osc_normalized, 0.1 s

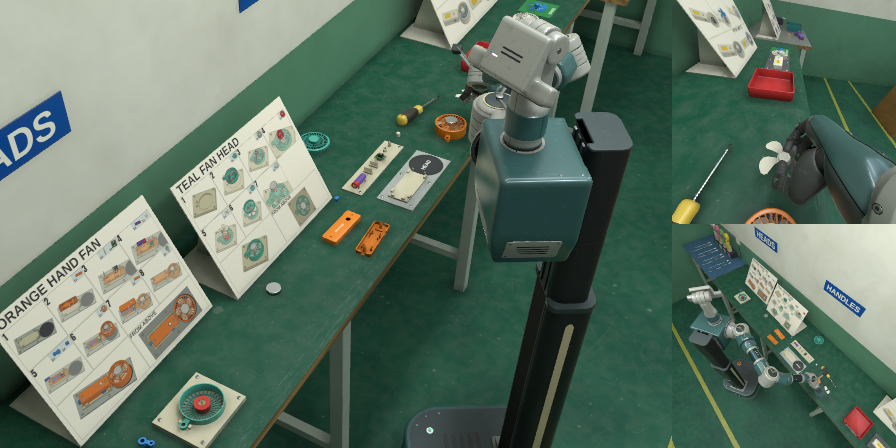R -24 -825 65, 32 -35 -88, -73 -68 0, 5, tips 18 32 106, 18 60 108, 7 45 63, -10 42 56, -22 42 51. Base. Camera 419 1184 1337, -2 -75 -66, -100 3 0

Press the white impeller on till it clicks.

[0.098, 0.114, 0.011, -0.003, 0.000, 0.048, 1.00, 0.006, 0.006, 0.000, 0.006, -0.007, 0.000, 0.000, 0.000, 0.000, 0.000, 0.000, 0.000, 0.000, 0.000, 0.000, 0.000, 0.000, 0.000]
